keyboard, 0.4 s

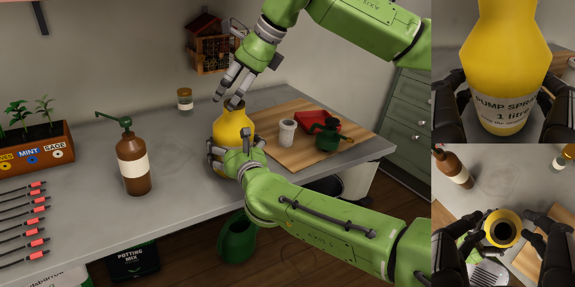R 33 269 603, -44 88 17, 35 0 94, 61, tips 18 -39 146, 18 38 146, -18 38 146, -18 -39 146. L 41 406 598, -19 20 96, 98 0 20, 91, tips 19 55 147, 18 -52 147, -18 -51 147, -18 55 147. Base. Camera 479, 0 56 83, 100 0 0

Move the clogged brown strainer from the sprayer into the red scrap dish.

R> a2 f5 w1 x2 thumb 0 3 0 index 0 -3 0 middle 0 -3 0 ring 0 3 0 L> x15
